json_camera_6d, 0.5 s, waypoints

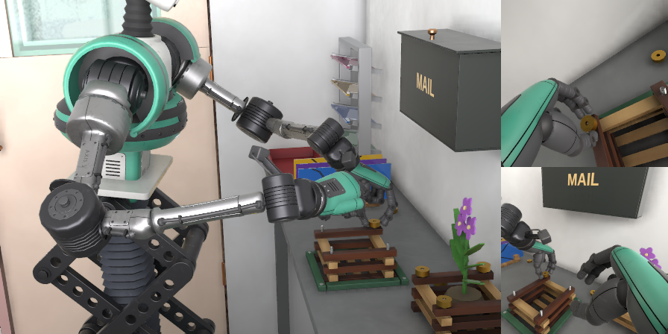R 156 73 1202, 15 47 87, 84 -52 13, 32, tips 15 23 125, 24 71 126, 6 70 125, -10 40 66, -22 39 59. L 273 116 1464, 4 96 29, -98 9 -15, 26, tips 15 -27 124, 24 -67 125, 6 -67 126, -9 -40 65, -21 -39 58. Base. Camera 641, -4 -96 -29
{"right": {"position": [0.156, 0.073, 1.202], "rotation": [-0.518, -0.713, 0.473, 0.841, -0.524, 0.131], "gripper": 0.032, "thumb": [0.015, 0.023, 0.125], "index": [0.024, 0.071, 0.126], "middle": [0.006, 0.070, 0.125], "ring": [-0.010, 0.040, 0.066], "little": [-0.022, 0.039, 0.059]}, "left": {"position": [0.273, 0.116, 1.464], "rotation": [0.169, 0.278, -0.946, -0.985, 0.090, -0.150], "gripper": 0.026, "thumb": [0.015, -0.027, 0.124], "index": [0.024, -0.067, 0.125], "middle": [0.006, -0.067, 0.126], "ring": [-0.009, -0.040, 0.065], "little": [-0.021, -0.039, 0.058]}, "base": [0.000, 0.000, 0.000]}

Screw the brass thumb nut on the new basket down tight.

{"right": {"position": [0.156, 0.073, 1.202], "rotation": [-0.518, -0.713, 0.473, 0.841, -0.524, 0.131], "gripper": 0.033, "thumb": [0.015, 0.023, 0.125], "index": [0.024, 0.071, 0.126], "middle": [0.006, 0.070, 0.125], "ring": [-0.010, 0.040, 0.065], "little": [-0.021, 0.039, 0.059]}, "left": {"position": [0.271, 0.116, 1.464], "rotation": [0.421, 0.252, -0.871, -0.906, 0.162, -0.391], "gripper": 0.006, "thumb": [0.015, -0.034, 0.123], "index": [0.023, -0.062, 0.125], "middle": [0.006, -0.060, 0.124], "ring": [-0.009, -0.040, 0.065], "little": [-0.021, -0.039, 0.059]}, "base": [0.000, 0.000, 0.000]}
